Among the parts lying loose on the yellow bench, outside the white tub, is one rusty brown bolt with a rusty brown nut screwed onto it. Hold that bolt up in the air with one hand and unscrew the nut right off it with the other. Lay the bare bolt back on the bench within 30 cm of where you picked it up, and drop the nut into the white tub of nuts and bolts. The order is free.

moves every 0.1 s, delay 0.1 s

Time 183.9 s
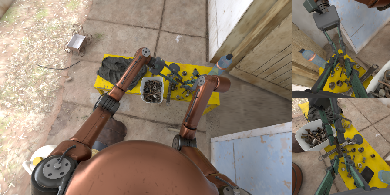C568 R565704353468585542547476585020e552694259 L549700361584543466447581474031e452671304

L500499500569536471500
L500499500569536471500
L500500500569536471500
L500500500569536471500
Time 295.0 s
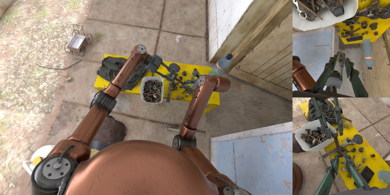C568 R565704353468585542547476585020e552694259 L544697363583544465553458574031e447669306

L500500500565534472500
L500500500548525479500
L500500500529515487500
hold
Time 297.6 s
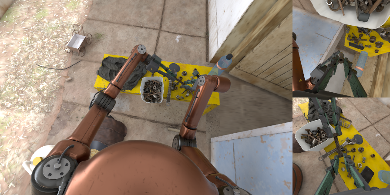C568 R565704353468585542548476585020e552694259 L544697363583543466517539591021e447669306

L500500500431464528500
L500500500431464528500
L500499500431464528500
L500499500431464529500
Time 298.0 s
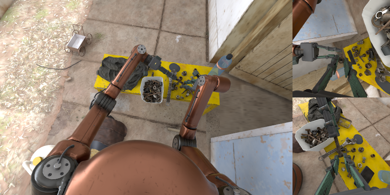C568 R565704353468585542548476585020e552694259 L544697363584543466471587539021e447669306

L500499500431465529500e498498501
L499499500432465529500
L499499500432464529500
L498499500432464529500
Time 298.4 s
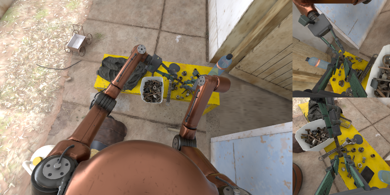C568 R565704353468585542548476585020e552694259 L544697363583543466445574460021e447669306

L498499500431464529500
L498499500431464529500
L499499500431464529500
L499498501431464529500
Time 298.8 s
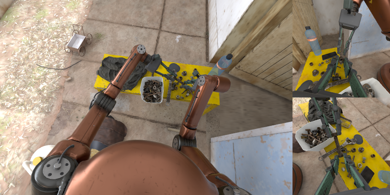C568 R565704353468585542547476585020e552694259 L543697363583543466459507409021e447669306

L499498501435466528500
L499499500451475521500
L499500500471485512500
hold
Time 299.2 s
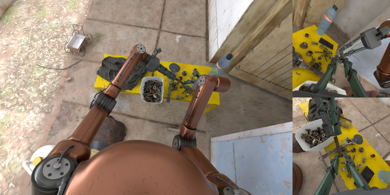C568 R565704353468585542547476585020e552694259 L543696364583544466496443418021e448669306

hold
hold
L500499499
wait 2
R511502496500499499500 L490496502502501502500
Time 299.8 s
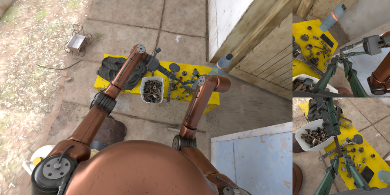C568 R565704353468585542547476585020e552694259 L543696364583543466500438422021e447669306

R524504492500498497500 L481494504505501504500
R541510489499496493500 L475496502510503508500
R551514487499494489500 L475501497514504511500
R560519487498493486500 L478505493517506514500
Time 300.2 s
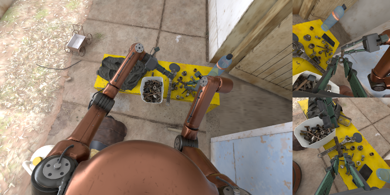C568 R572705351471587541544475586020e558695258 L538695364581549467502442418021e443670306

R564521486498492484500 L479508492519506515500
R566522486498491483500e547504485 L479508491520507516500
R567522485498491482500e547503482 L479509490520507517500
R567522485498491482500e547502480 L479509490521507517500
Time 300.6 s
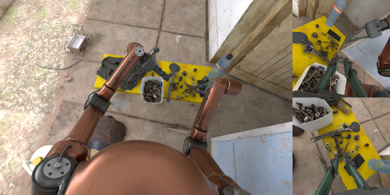C568 R592712347482591536532471590020e571697254 L531698362570567474505460408021e436671305

R567522486498491483500 L479509491521507517500
R566524486498491483500 L479509491521506516500
R564528487498492484500 L479509491520506516500
R555535488499493486500 L479508491520506516500
